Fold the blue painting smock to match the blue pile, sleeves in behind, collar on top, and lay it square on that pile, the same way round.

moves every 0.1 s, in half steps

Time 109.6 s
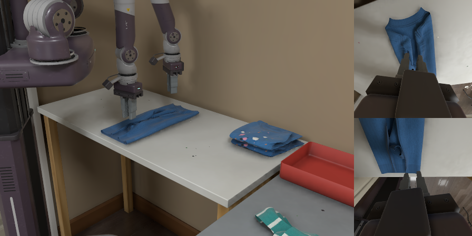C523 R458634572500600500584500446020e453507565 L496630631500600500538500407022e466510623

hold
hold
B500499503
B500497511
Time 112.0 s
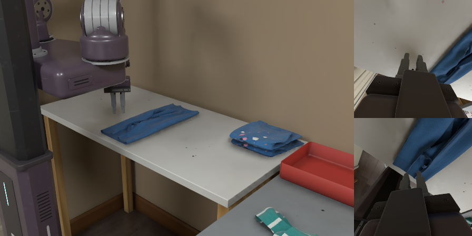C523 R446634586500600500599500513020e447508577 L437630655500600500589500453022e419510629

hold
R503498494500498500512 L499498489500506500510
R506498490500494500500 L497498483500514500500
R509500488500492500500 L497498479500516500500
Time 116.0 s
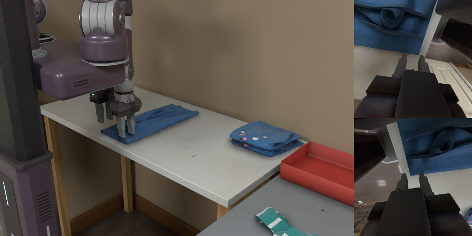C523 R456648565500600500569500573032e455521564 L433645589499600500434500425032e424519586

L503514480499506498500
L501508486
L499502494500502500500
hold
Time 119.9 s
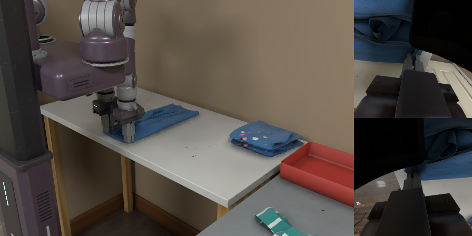C523 R457656567500600501568500573005e457529566 L435656588500600501432500427007e432529587

R499504498500500500497 Le502504503
L498502501500500500497
hold
hold
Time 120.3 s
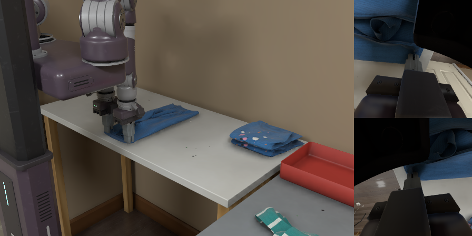C523 R457656567500600501568499573003e457529566 L435656588500600500432500427004e432528587

hold
R501504497497500499504
hold
hold
hold
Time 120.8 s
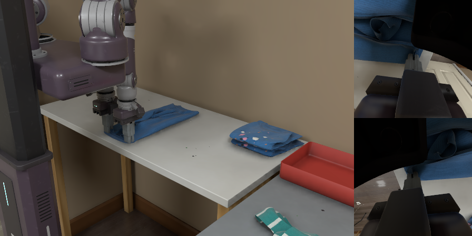C523 R457656567500600500568500573004e457529566 L435656588500600500432500427004e432528587

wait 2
R499498498 L499496498
R502490499 L500490500
R503484501 L501484502
R502478503 L502478503
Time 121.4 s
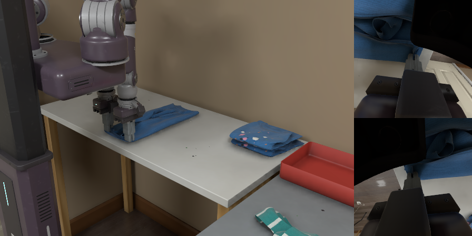C523 R458654568500600500568500573004e457527566 L436654588500600500432500427004e432527587

R502474503 L504474503
R505472504 L505472504
R506470506 L506470506
R508468509 L508468509
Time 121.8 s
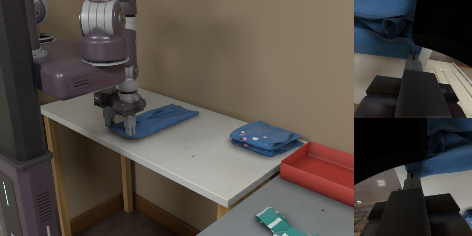C523 R459648569500600500568500573004e458521565 L437648589500600500432500427004e431521588

R510466510 L510466510
R510464510 L510464510
R512462514 L512462514
R514460517 L513460515
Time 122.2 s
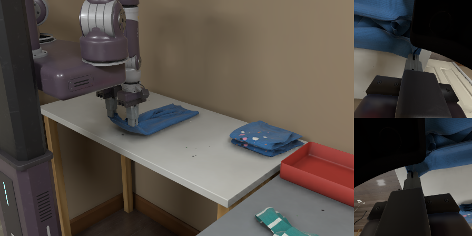C523 R461641571500600500568500573004e460513563 L439641592500600500432500427004e429513589

R517460518 L517460518
R520460519500500500500 L520460519
R523460524 L523458524
R524460526 L524460526
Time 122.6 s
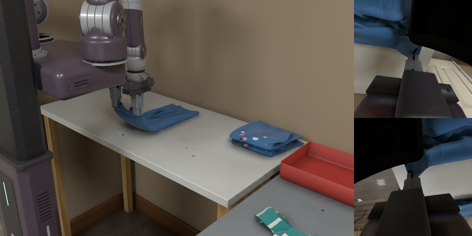C523 R466631576500600500568500573004e462506560 L444631597500600500431500427004e426506591

R526460529 L526460529
R526464529 L527464528
R517478518 L517478518
hold
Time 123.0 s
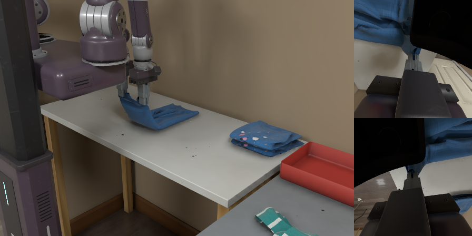C523 R471624582500600500568500573004e465501559 L449624602500600500432500427004e425501593

hold
hold
L499498498
hold
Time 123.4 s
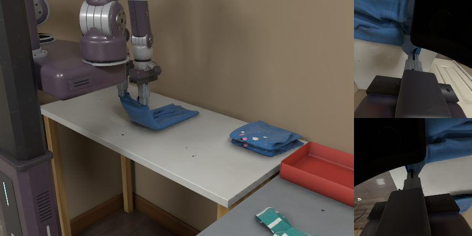C523 R471624582500600500568500573004e465501559 L449624602500600500432500427004e425501593

R497500499
hold
hold
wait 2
R514480513 L512480514
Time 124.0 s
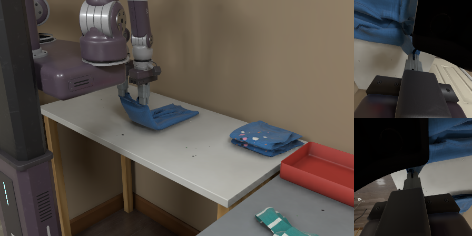C523 R471624582500600500568500573004e464501559 L449624602500600500432500427004e425501593

R528460530 L528462530
R535456538 L535456538
R536460539 L536460539
R540466542502500499500 L540466542502498499500
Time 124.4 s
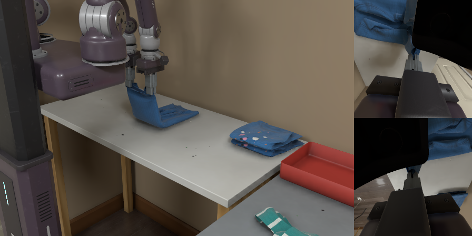C523 R478616589500600500568500573004e467497558 L456615610500600500432500427004e424498596

R540472542 L540470542
R540480542 L540478542
R541484544 L541484544
R541490544 L542490545
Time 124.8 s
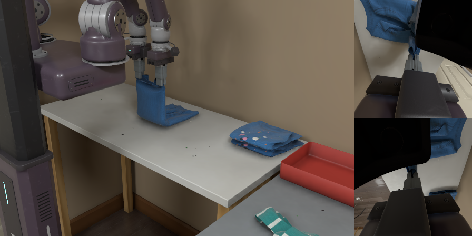C523 R488611599500600500568500573004e471497561 L465611620500600500432500427004e427498600

R541496544 L542496545
R541502544 L541502544
R540506542 L540506542503500498500
R537512541 L539512540
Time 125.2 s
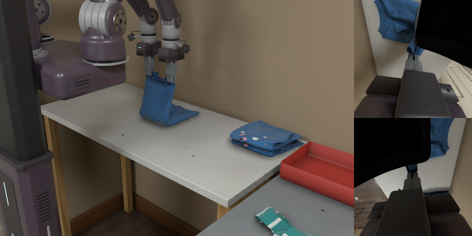C523 R497611609500600500568500573004e476503566 L475611630500600501432501427004e432504605

R536516539503500498500 L536516539
R535520538 L535520538
R534524536 L533524534
R532530533 L530528533
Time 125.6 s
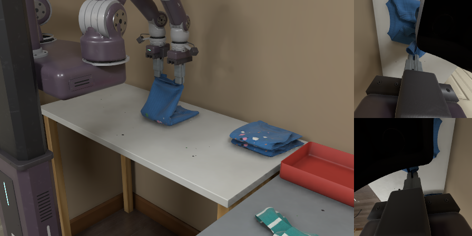C523 R505616617500600501568499573004e481512571 L483616638500600501432501427004e437513610

R529532532 L529532532
R526534529 L527534528
R524536526 L524536526
R522536522 L520536523503500496500
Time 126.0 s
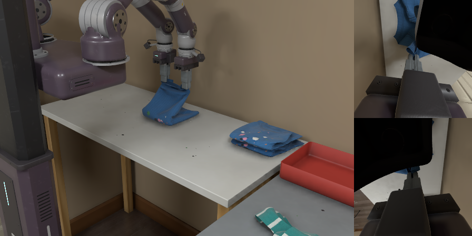C523 R511624624500600501568499573004e485523576 L489624645500600501432501427004e442524615

R519536521 L519536521
R515538519503500496500 L517538518
R514538517 L516538516
R513536515502500499500 L515536515
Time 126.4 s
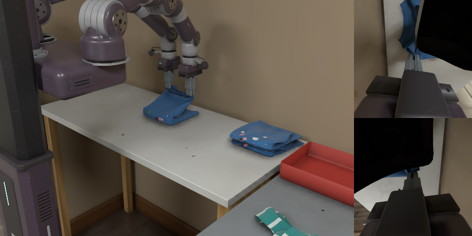C523 R515632628501600501568498573004e487534578 L493631649501600502432502427004e444535617

R511536512e506530503 L511536512e510546510
R509534509502500499500 L508534509
R508530507 L507530508
R506528506 L506526506
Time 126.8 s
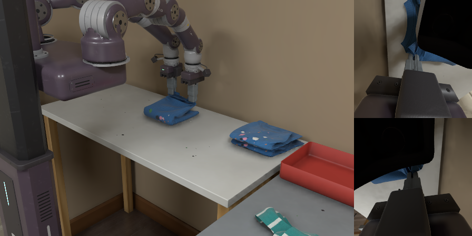C523 R518640631501600502568498573004e489543580 L496640652502600502432502427004e446545619

R505526504 L505526504502500499500
R504522503502500499500 L504524503
R504520503 L501520502
R502516503 L501516502
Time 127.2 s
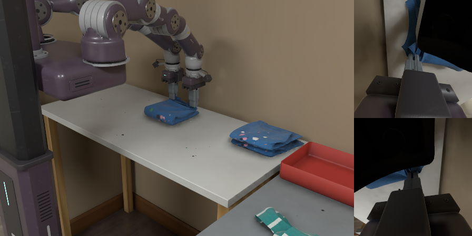C523 R519646632502600502568497573004e489551580 L497646653502600502432503427004e446553619

R500514500 L501512502
L500506500
hold
Le506484503
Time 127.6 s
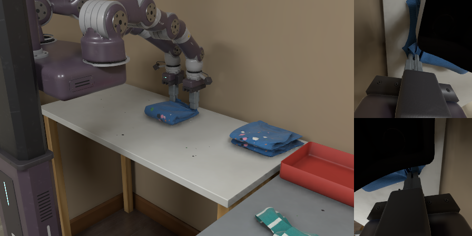C523 R520648633502600503568497573004e489554580 L497648654502600502432503427004e446557619

L496496497502500499500
L496498497
hold
hold
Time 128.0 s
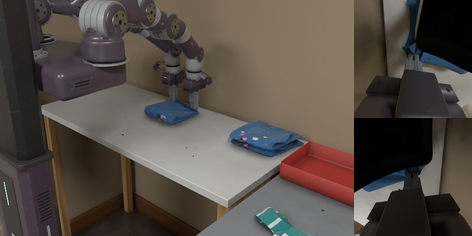C523 R519648633502600502568497573004e489554580 L497648654502600503432504427004e446555619

hold
hold
L496496497
L495496498
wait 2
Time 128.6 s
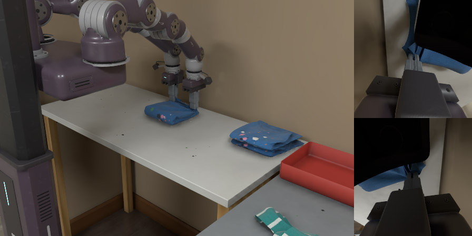C523 R519648633502600502568497573004e489554580 L497648654502600503432504427004e446554619

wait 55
R499498498502500499500 L499500498
R500500500 L500502500501500497500
R503504501503500496500 L501504502503500496500
R503504501 L501504502503500498500
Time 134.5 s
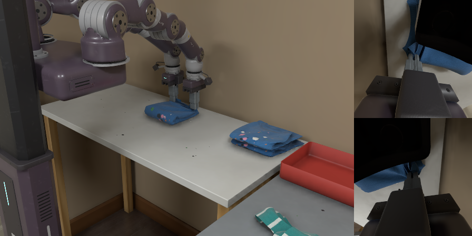C523 R520648633502600503568496573004e489554580 L498648654503600503432505427004e446555619

R502502499503500496500 L500504500503500498500
R502502499503500498500 L500500500503500496500
L498498501
hold
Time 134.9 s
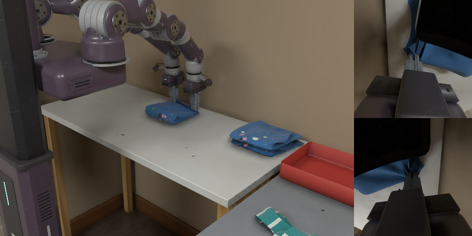C523 R521650633504600505568493573004e489554580 L498649655505600505432507427004e446555619

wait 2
L498498497
hold
R499498498500500500518 L498498497500500500518
L497498499
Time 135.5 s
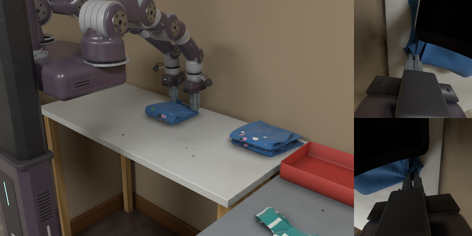C523 R521650634504600505568494573021e489555580 L498649655505600505432507427018e446555619

hold
hold
hold
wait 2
R501494502503500496500 L500494500502500499500
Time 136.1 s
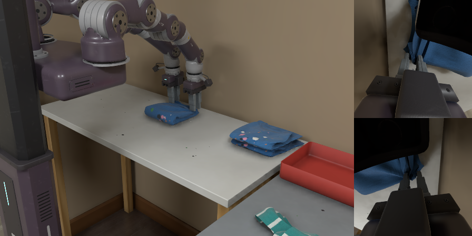C523 R521650634504600505568493573022e489555580 L498650655505600505432507427022e446555619

R505490504504500495500 L505492504503500498500
R507486508504500495500 L506488506504500495500
R508480507506500494500 L506484506506500494500
R503468501506500494500 L503476505506500494500
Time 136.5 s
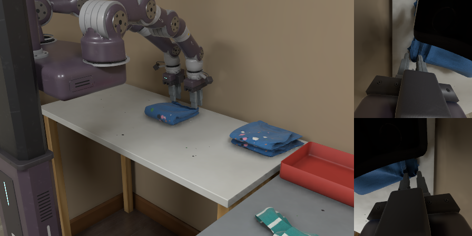C523 R523646636508599509567487573022e489551580 L500647657508599509433512427022e446553619

R499460494 L499468503
R497454486502502499500 L494458501503500498500
R497454479500504500500 L491454500502500499500
R495460475497510504500e503476496 L488456500498496501500e501454506
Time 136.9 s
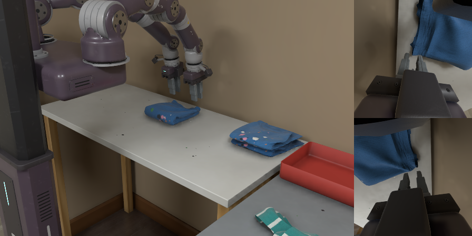C523 R522637633509599510569486571022e489539579 L499639657510599510433514427022e446543619

R494466473496516505500 L485464497495490503500
R493470472496520505500 L484468495495484503500
R490474469494520506500 L480470493496482505500
R489476467495520507500 L477470492494482506500
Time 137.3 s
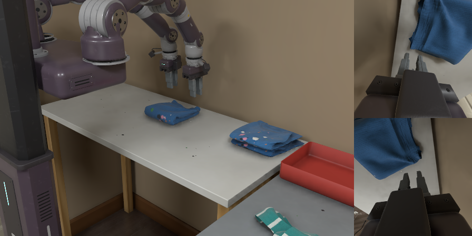C523 R521631627506600506579491560022e489532576 L495632657506600508442510419022e445534620

R489478465497520506500 L476474490493484504500
R489480465496518505500 L475478489495484503500
R489482465496518505500 L474482487496484505500
R488486466496516505500 L474486487496486505500
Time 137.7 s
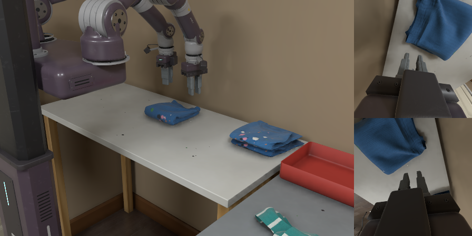C523 R519628620503600503586495550022e489525574 L491628655503600504451505413022e444528620

R489492467496516505500 L476488486495488503500
R489494472497514504500 L477490488495488503500
R490494474497512504500 L481494490497490502500
R492494477497508502500 L483496491497492502500
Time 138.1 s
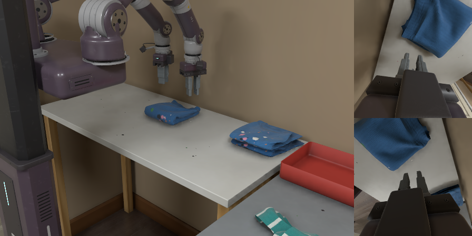C523 R517626613500600501592499540022e489521571 L486626652501600501459501409022e442524621

R494498481498506501500 L486496492497494502500
R497498490498504501500
R498498497
hold
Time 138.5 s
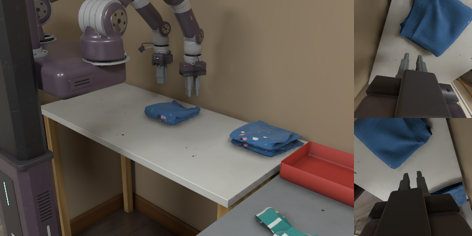C523 R516626612500600500593500538022e489520571 L485626652500600500461500408022e442523621

hold
hold
B501501494
B502504482
B503508469
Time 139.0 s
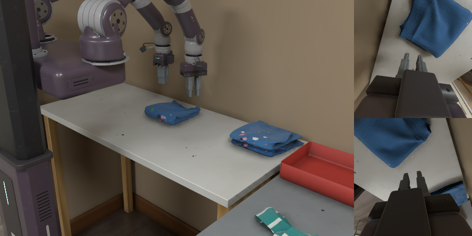C523 R518626610500600500593500536022e490520569 L487626650500600500459500409022e444523621

B504511456
B505513445
B506515437
B507517431
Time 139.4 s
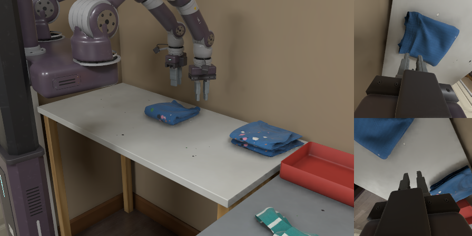C523 R525626599500600500597500523022e492520561 L500626643500600500447500415022e455523619

B508518427
B508518426
B508517428
L497498499 B507516433
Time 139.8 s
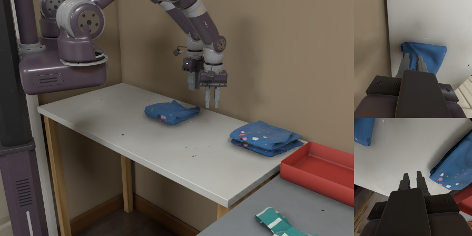C523 R534626577500600500600500498022e493520550 L521626626500600500428500431022e469523614

B506514440
B505512449
B504510461
B503507474
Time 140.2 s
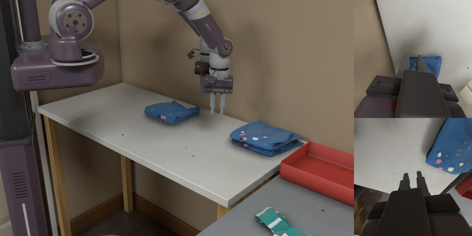C523 R537626563500600500599500484022e492520541 L531626613500600500418500442022e479523609

B501503487
hold
hold
hold
